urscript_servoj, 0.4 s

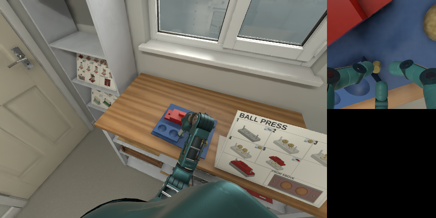R joints 73 23 108 25 -93 162, 273 -407 48, 13 4 -99, -73 68 -7, 24, tips 0 -21 152, 18 10 153, -18 10 153. Torso joints 575. Base. Head -45 49. Camera 86 -55 688, 47 -47 -75, -70 -71 0
servoj([1.2759, 0.3962, 1.8845, 0.4369, -1.6175, 2.8349])
rq_move(213)
set_thumb([0.000, -0.021, 0.152])
set_index([0.018, 0.010, 0.153])
set_middle([-0.018, 0.010, 0.153])
set_torso([0.575])
set_base([0.000, 0.000, 0.0000])
set_head([-0.7819, 0.8492])

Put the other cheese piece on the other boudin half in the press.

servoj([1.2672, 0.3687, 1.8408, 0.4314, -1.5496, 2.8107])
set_index([0.017, 0.010, 0.153])
set_middle([-0.017, 0.010, 0.153])
set_base([0.000, 0.000, 0.0005])
set_head([-0.7797, 0.8498])
